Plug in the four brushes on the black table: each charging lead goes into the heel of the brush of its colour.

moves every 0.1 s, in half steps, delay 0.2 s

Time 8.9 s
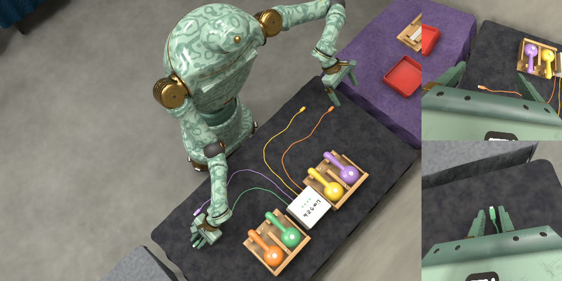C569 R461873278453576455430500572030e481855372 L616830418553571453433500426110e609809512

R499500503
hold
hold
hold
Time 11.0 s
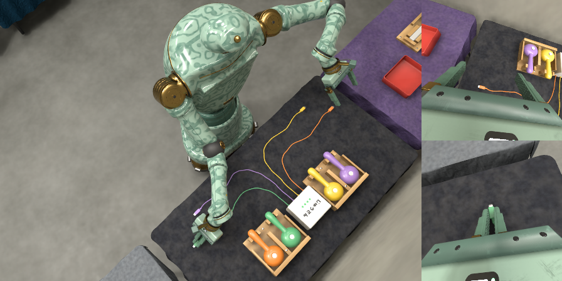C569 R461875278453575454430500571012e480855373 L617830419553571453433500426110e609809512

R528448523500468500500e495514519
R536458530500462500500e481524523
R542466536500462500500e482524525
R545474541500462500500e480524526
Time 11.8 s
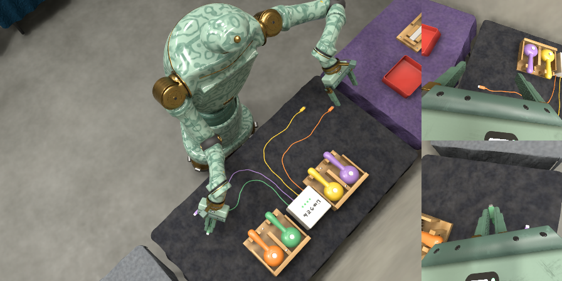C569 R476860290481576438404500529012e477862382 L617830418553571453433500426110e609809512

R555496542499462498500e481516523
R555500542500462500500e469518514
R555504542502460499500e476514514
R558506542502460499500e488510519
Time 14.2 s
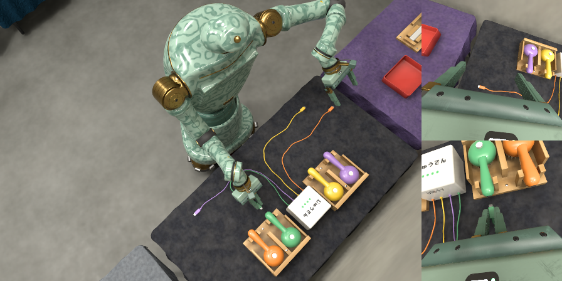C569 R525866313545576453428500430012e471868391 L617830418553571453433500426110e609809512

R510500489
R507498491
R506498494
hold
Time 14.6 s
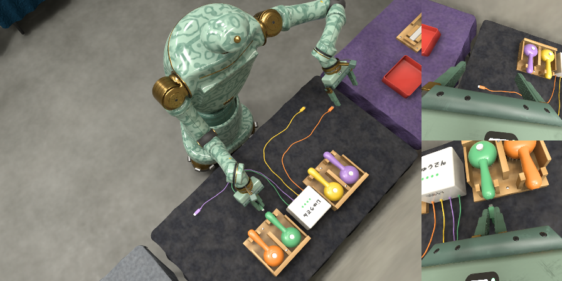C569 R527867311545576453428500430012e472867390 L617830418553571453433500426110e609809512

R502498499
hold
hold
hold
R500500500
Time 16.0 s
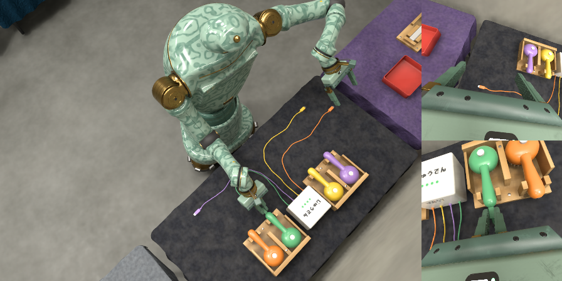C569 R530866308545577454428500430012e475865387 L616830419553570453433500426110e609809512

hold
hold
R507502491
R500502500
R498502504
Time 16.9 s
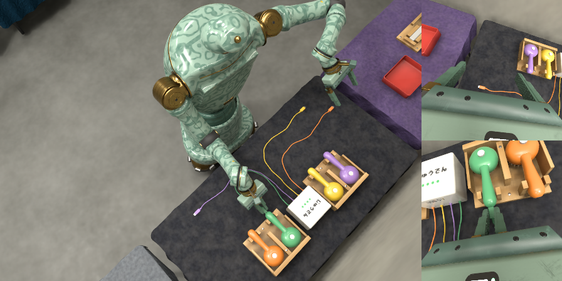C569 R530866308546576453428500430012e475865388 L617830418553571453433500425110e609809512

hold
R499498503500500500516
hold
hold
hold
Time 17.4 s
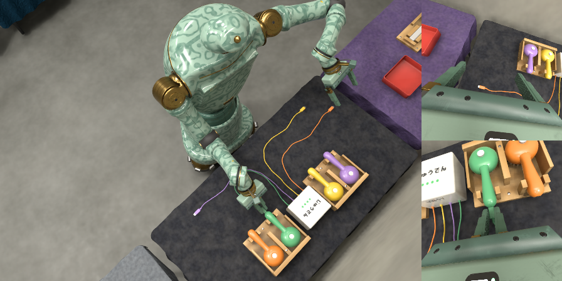C569 R530866309546576453428500430026e475865388 L617830418553571453433500426110e609809512

hold
hold
R487482505500504500500
R471464510500508500503
R461462509500518500500
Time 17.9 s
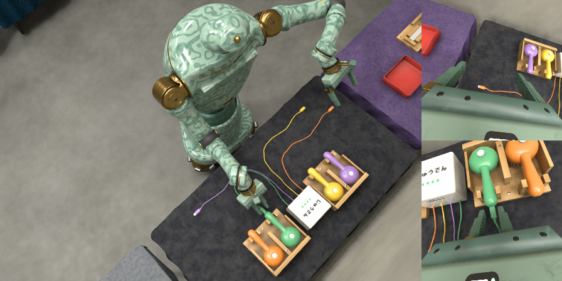C569 R529866309545576453428500430028e475865388 L617830418553571453433500426110e609809512

R455472506500530500504
R451478504500536500500
R450482502501538502503
R447484501501538502500
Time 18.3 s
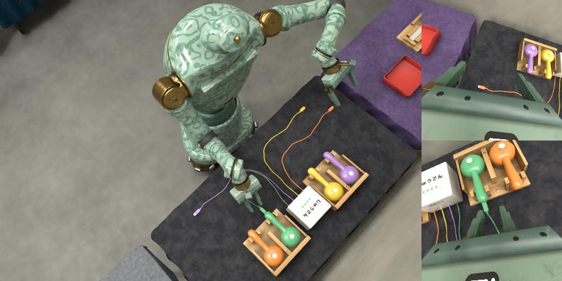C569 R521859311537576446418500443035e473866388 L617830418553571453433500426110e609809512

R445488502500538500503
R444490500500538500500
R444490500501538502503
R443492499501538502500
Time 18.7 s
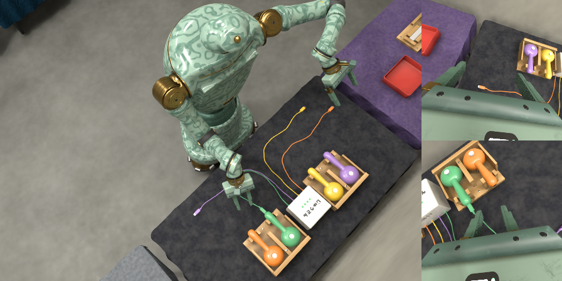C569 R509856311521576438405501469041e473867390 L616830418553571453433500426110e609809512

R443494499501536502503
R443496499501536502500
R444496500500538500503
R443498499500538500500
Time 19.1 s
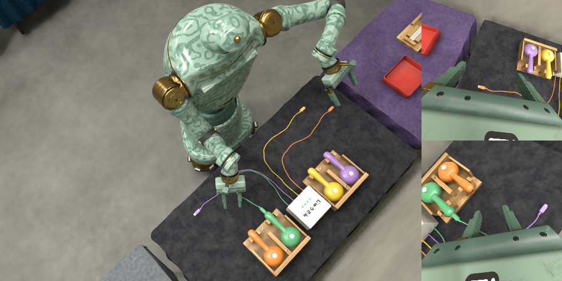C569 R497854311503576435400500496047e474867392 L616830418553571453433500426110e609809512

R443498499501538502503
R443500499501538502500
R443502499501538502504
R443502499501536502500
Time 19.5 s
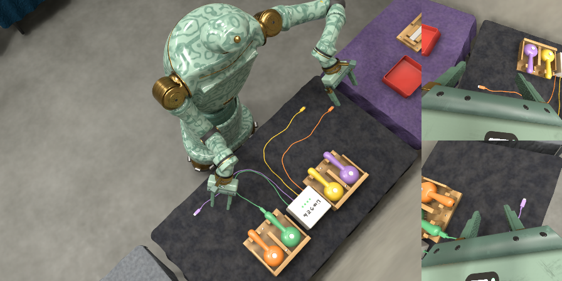C569 R485854311485576437403500524053e476866393 L616830418553571453433500426110e609809512

R444504500500536500500e497498490
R446506499498538501500
R445508498499536503500
R452512498501534502500
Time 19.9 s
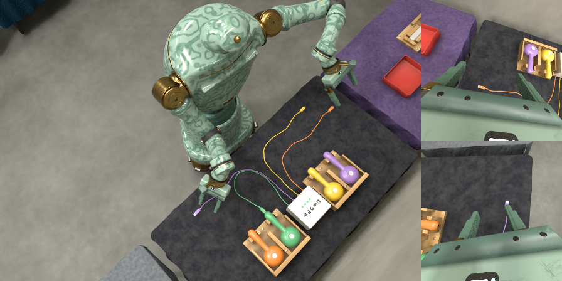C569 R473855311468577444413501550057e477865392 L617830418553571453433500426110e609809512

R460514498500530500500
R472514500500520500500
R484512500500512500500
R493508500
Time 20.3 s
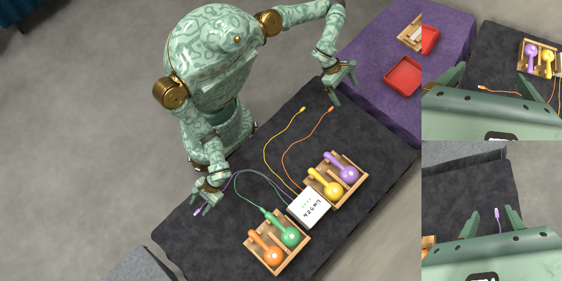C569 R463858310455576453428500569057e476865389 L617830418553571453433500426110e609809512

hold
hold
R501498502
R501502502500500500491
R498524501
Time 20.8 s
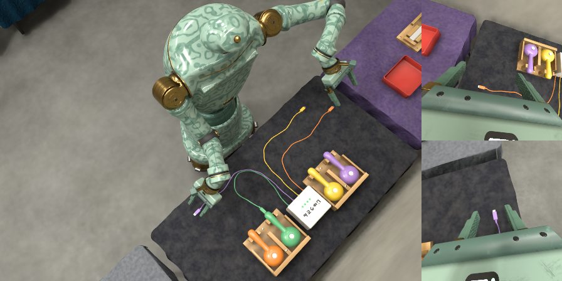C569 R461859310454576455430500572057e474866389 L616830418553571453433500426110e609809512

R495546499500500500490
R495554499
R497550502502498499491
R497536502
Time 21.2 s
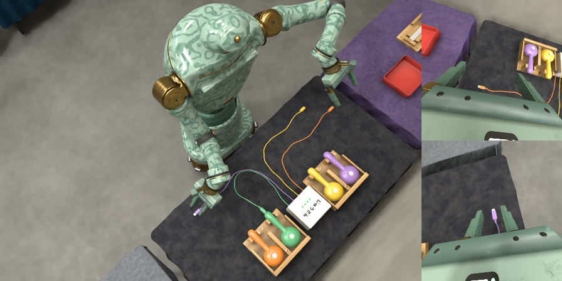C569 R461864310453576455430500572039e469868390 L617830418553571453433500426110e609809512

R498522501
R500510500
R500504500
hold
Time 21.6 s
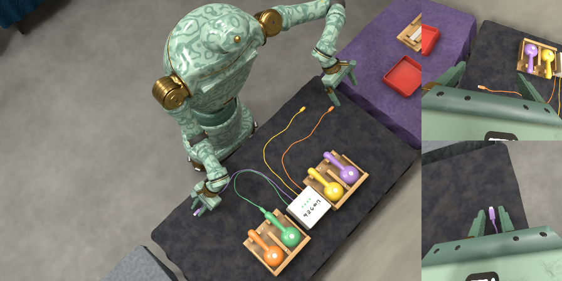C569 R461872310454577455430500571030e462871391 L616830418553571453433500426110e609809512

hold
hold
R501506502500500500494
R503512501500500500490
R502510499
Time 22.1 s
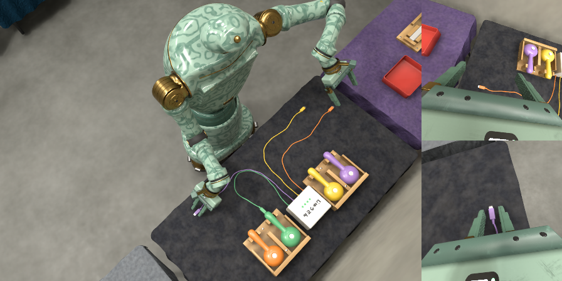C569 R461874310454577455430500571030e461871391 L616830418553571453433500426110e609809512

R500506500
hold
R500502500
hold
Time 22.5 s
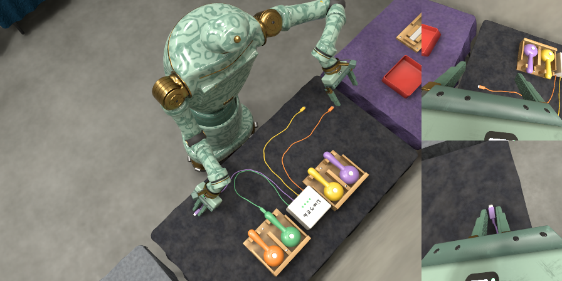C569 R461876309454576455430500571020e460872392 L616830418553571453433500426110e609809512

R500502500500500500480
hold
hold
hold
hold
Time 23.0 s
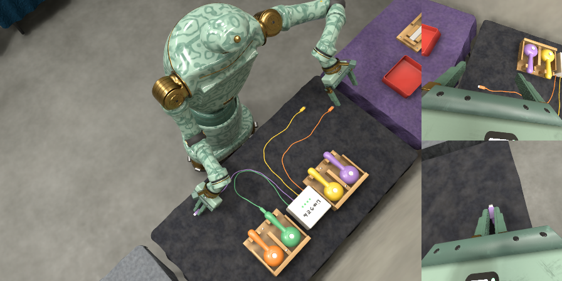C569 R461876309454576455430500571012e459872392 L616830418553571453433500426110e609809512

hold
R506480506500494500500
R517458513500488500500
R541448527500482500500
R564450541500474500500
R575458551500470500500e533494536
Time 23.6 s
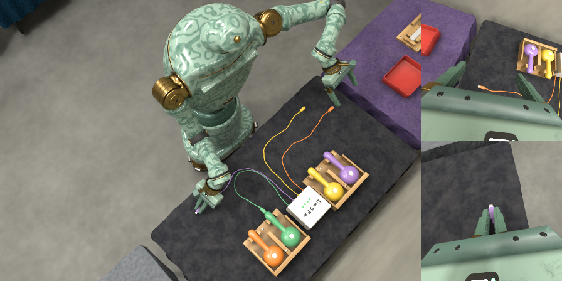C569 R464870311457576452425500567012e463871393 L616830418553571453433500426110e609809512

R581468554499468498500e507500524
R585478557502468499500e495504515
R588484557502466499500e496504509
R589488556502466499500e496504505
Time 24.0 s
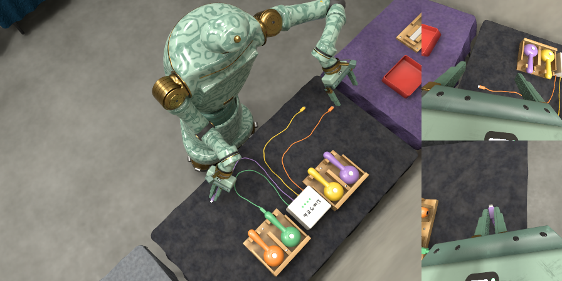C569 R481862323469576443412500548012e470870400 L616830418553571453433500426110e609809512

R590492558502468499500e498502501
R590494558502468499500e503498501
R590498558502466499500e507498500
R592498557502466499500e512496500
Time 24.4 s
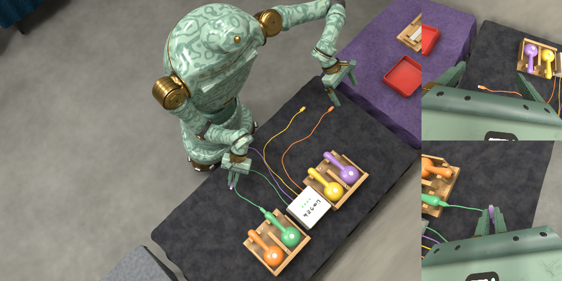C569 R501859335483576437403500525012e470870401 L616830418553571453433500426110e609809512

R592500557501466497500e514494496
R592500557501466497500
R592504557502466499500
R594504556502468499500e523486488
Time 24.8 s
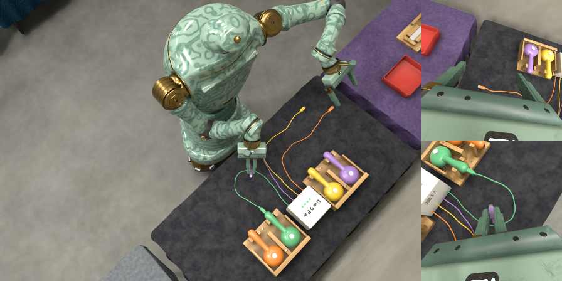C569 R521859347500576435400500500012e473869401 L617830418553571453433500426110e609809512

R592506557500468500500e525486492
R595506558502466499500e526484482
R595508555502466499500e528480472
R594510553501466497500e528474465
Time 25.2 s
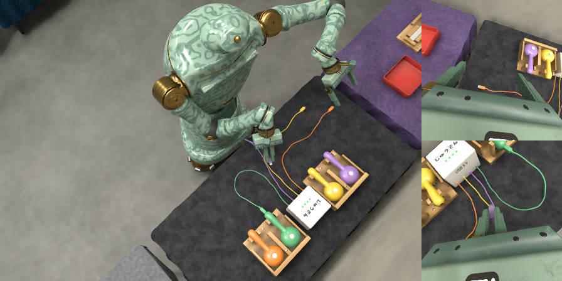C569 R541859360515576437403499476012e478866400 L617830419553571453433500426110e609809512

R594512553501466497500e531470463
R596512548502466499500e535472481
R598514544502466499500e539472495
R598516540501466497500e538466489
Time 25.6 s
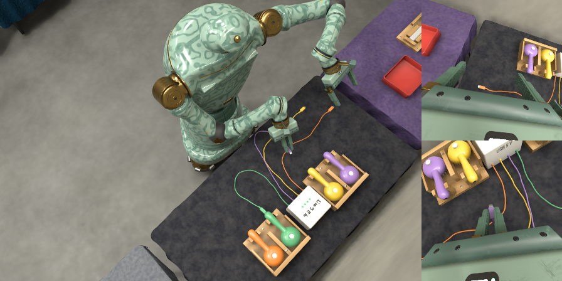C569 R562861371530576442412499453012e485861394 L616830418553570453433500425110e609809512

R592518529501468497500e535462481
R574518512502476499500e528468481
R554516496503484498500e519480493
R531510489
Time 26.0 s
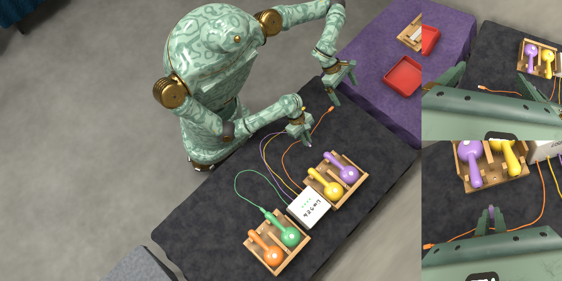C569 R583865378542576451425499434012e494853391 L616830419553570453433500425110e609809512

R513502490
R504502495500500500500
R501502497
hold
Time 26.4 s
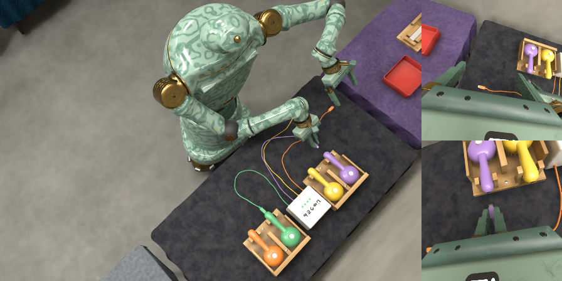C569 R589866376545576454428500430012e497850391 L616830418553570453433500426110e609809512

hold
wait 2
R507500491
R514500485500502500500
R516500484
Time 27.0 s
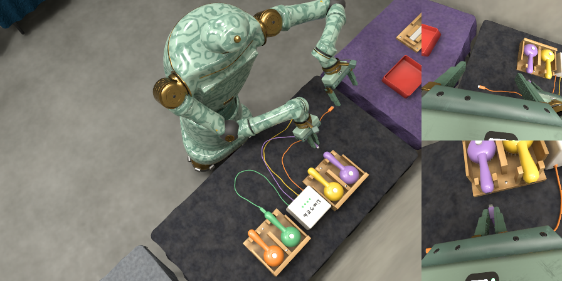C569 R589866376545577454429500430012e497850391 L617830418553571453433500426110e609809512

R513500487
R509498492
R506498494
R502498496
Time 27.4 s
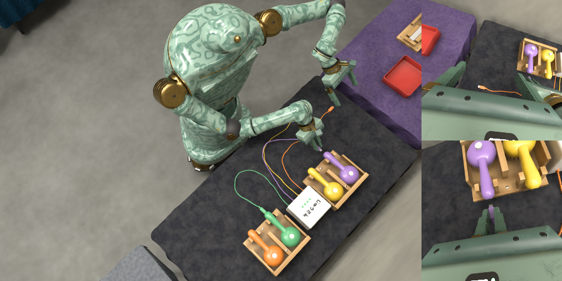C569 R592867373544577454428500431012e499848392 L617830418553571453433500426110e609809512

R501498497
hold
hold
hold
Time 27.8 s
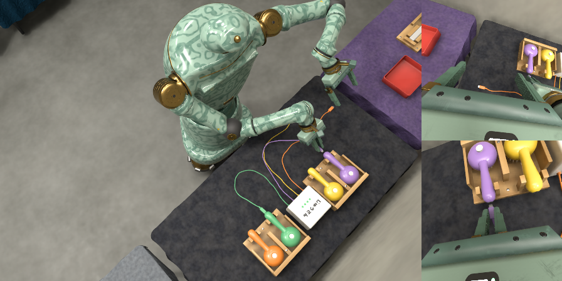C569 R593867372545577454428500431012e500847392 L617830418553571453433500426110e609809512

hold
R502498499
R506498494
R510498489
R512498488
R510498489499500498500
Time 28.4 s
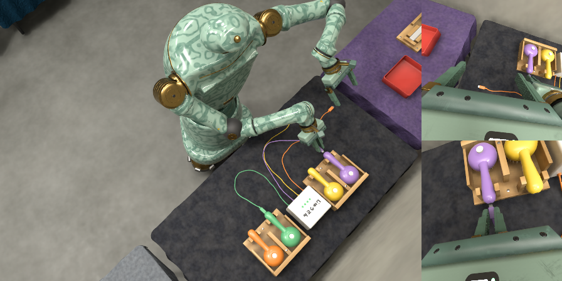C569 R594867371544577454428500431012e500846392 L617830418553571453433500426110e609809512

R512498486 L500500500
R515498482
R514498480e506490490
R512500481e503492489
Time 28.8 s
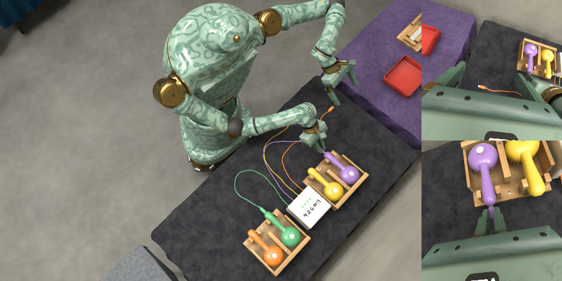C569 R595867370544577455428500431012e502845392 L616830419553570453433500426110e609809512

R510500482e503496493
R511500484
R506500490
R498500497
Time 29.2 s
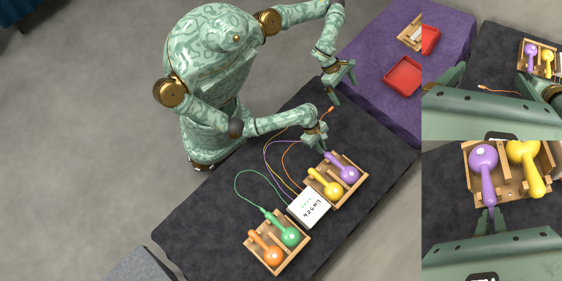C569 R596866370544578455428501431012e502843391 L616830419553570453433500426110e609809512

R494502501
R493502504
R494498506
hold
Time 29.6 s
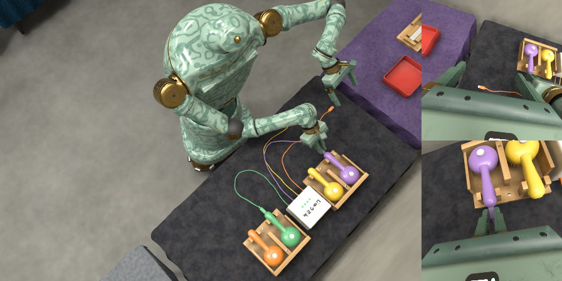C569 R596867369545576454428500431012e501845390 L617831418553571453433500426110e609809512

hold
hold
R498500501500500500516
hold
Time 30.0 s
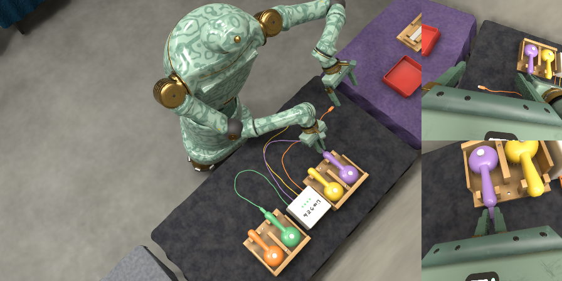C569 R595867370545576454428500431012e501846391 L617830418553571453433500426110e609809512

hold
R500498500
R497488502
R490470511
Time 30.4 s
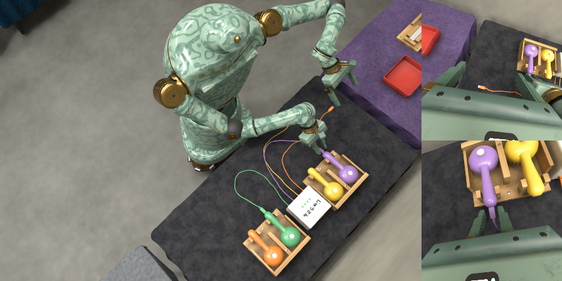C569 R595867370545576454428500431028e501846391 L617830418553571453433500426110e609809512

R481452518500500500509
R473434525e505486476
R469426530500500500508e508476470
R466424537e509470469
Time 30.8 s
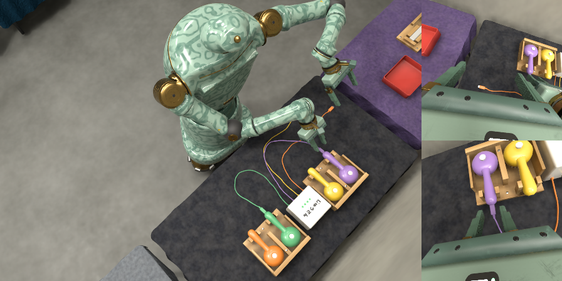C569 R592859373545576453428500431037e501845390 L617830418553571453433500426110e609809512

R467430534501500502506
R472444528
R481464518
R492484510
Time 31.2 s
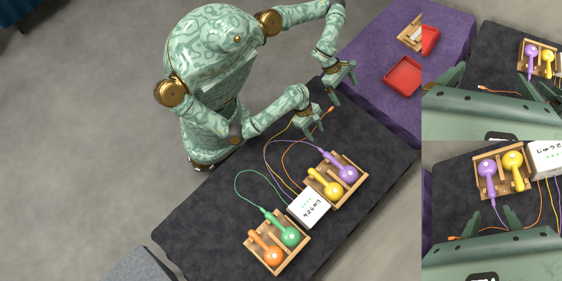C569 R585844380545576454428501431050e502840383 L617830419553571453433500426110e609809512

hold
hold
hold
B500497500
B501488500
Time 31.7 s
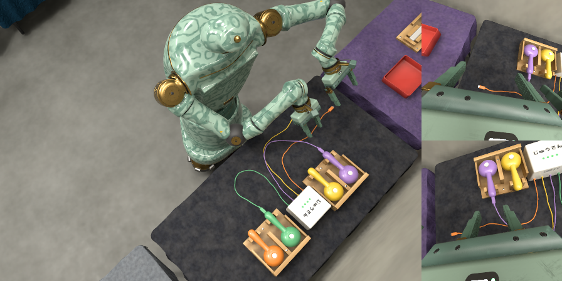C569 R584840382545577454428500431050e503837381 L617831418553571453433500426110e609809512

B503475500
B505462500
B505452500
R496498498 B506444500
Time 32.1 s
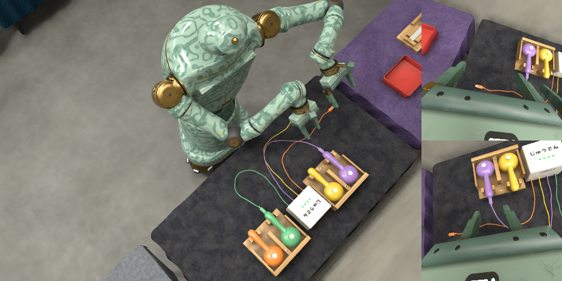C569 R582840380544577454428500431050e500836377 L615831417553571452433500426110e605809508

B507440500
B507439501
B506440501
B506444500
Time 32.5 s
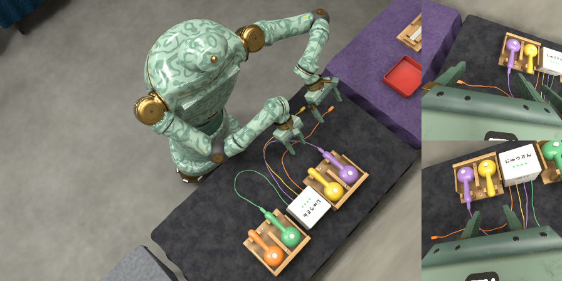C569 R563840362545577454428500431050e483836360 L596830398553570453433500426110e588809492

B506452500
B504462500
B503474500
B501488500
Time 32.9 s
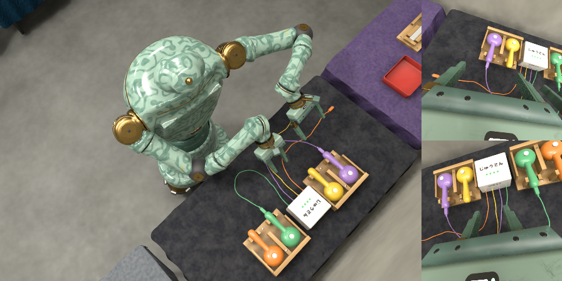C569 R545840344545577454428501431050e465836343 L578830381553570453433500425110e571809475

hold
R502500503498500501500
hold
hold
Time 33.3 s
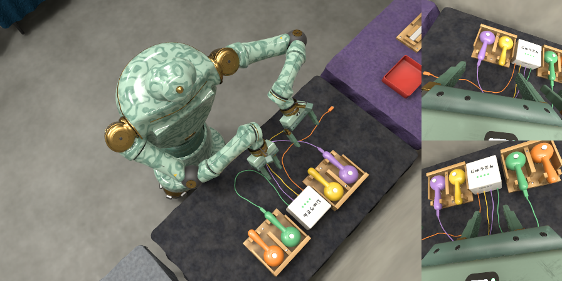C569 R541840340545577454428501431050e460837339 L573830376553571453433500425110e566809470

hold
hold
hold
hold
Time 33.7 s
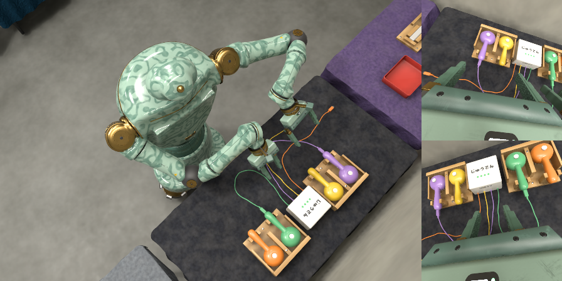C569 R541840340545576453428500431050e460836339 L574830377553571453433500425110e566809470

R481494488 L515500510500492500500e499488505
R462488476500502500500 L533504520500482500493e498474513
R443484462499506498500 L546506526501472502500e500460512
R430482453497506499500 L554508536501466502494e499456510
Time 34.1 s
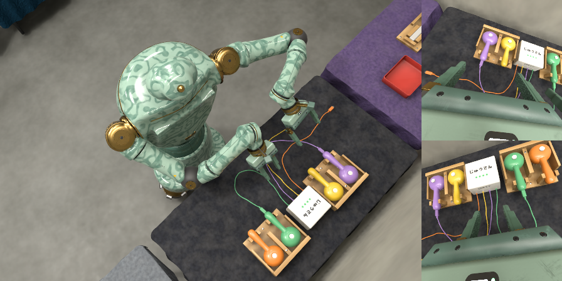C569 R538840338545576453428500431050e460836337 L576831378555571455437500423110e566808470

R423482448498506501500 L557510541501464502500e497456511
R419482446500506500500 L553514543501464502493e498460508
R418482444500508500500 L549514543501464502500e500462504
R417484442498508501500 L547516544501464502493e500468500
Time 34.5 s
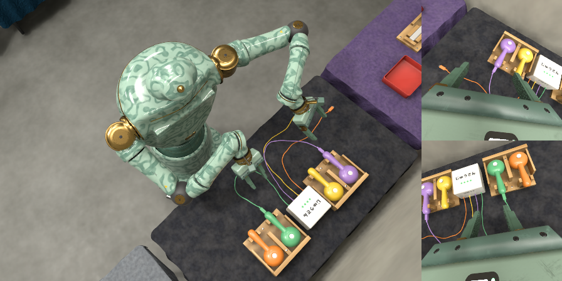C569 R525836329544575451425500434050e451834322 L586833384562572468455500411097e565799473

R415486443498508501500e427472432 L545518545503462501500e500470496
R413486444498508501500e421474438 L542520547503462501493e500474493
R414488442498508501500e417480447 L539520546501462502500e500480493
R414488442498508501500e414490458 L535522547501462502494e502484492
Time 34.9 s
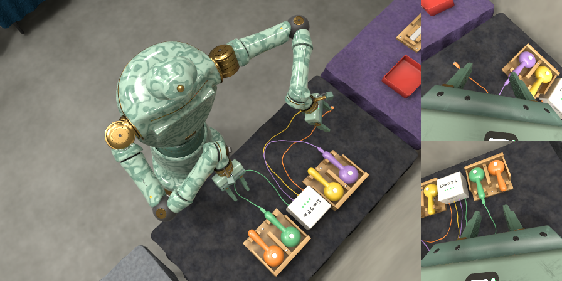C569 R505832316542574447421501438050e436829306 L598837395568572489484500401076e565792474

R414492442498508501500e411500467 L529524545501464502500e503488489
R414492442497508499500e408506478 L527526545501464502493
R414494442497508499500e407514488 L526528543501462502500
R412494443498508501500e406520498 L521530543501462502493
